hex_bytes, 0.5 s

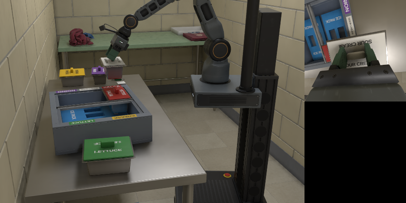R -202 365 1643, -53 84 -12, -23 0 97, 48. Base. Camera 639, 0 34 94, 100 1 0

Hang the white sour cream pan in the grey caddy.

B0E3AAA9286181076E988800800800
